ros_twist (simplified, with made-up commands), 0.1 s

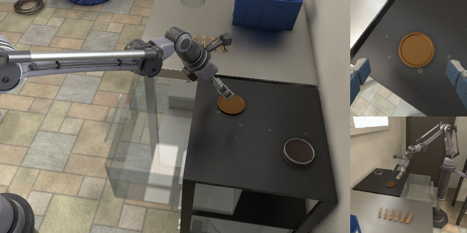R 665 -9 976, 56 -12 -82, -21 -98 0, 106. Camera 177 -449 1629, 37 50 -78, 81 -59 1

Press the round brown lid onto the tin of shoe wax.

twist: {linear: {x: 0.050, y: -0.044, z: -0.066}, angular: {x: -0.04, y: -0.05, z: 0.05}}
gripper: {position: 0.106}
